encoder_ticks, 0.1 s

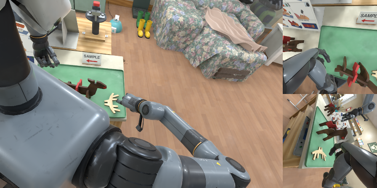R joints 42 63 -74 104 -92 16 112, 469 -55 123, 48 10 -87, -5 99 9, 37, tips 17 10 114, 27 83 115, 6 44 75, -13 40 67. L joints -1 104 -27 111 -73 62 -85, 370 322 207, -12 -73 -68, -2 -68 73, 26, tips 17 -17 108, 27 -76 109, 6 -43 75, -13 -40 67. Torso joints 757. Base. Camera -33 -210 872, 63 14 -77, 48 -84 24
2525,2765,1201,3232,997,2230,3324,37,17,10,114,27,83,115,6,44,75,-13,40,67,2041,3231,1737,3310,1213,2755,1076,26,17,-17,108,27,-76,109,6,-43,75,-13,-40,67,757,0,0,2048

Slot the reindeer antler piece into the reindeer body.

2581,2635,1190,3095,1033,2336,3379,37,16,9,114,27,83,116,6,43,75,-13,40,66,2038,3234,1737,3310,1216,2752,1074,26,17,-18,108,27,-75,109,6,-44,75,-13,-39,66,757,0,0,2048
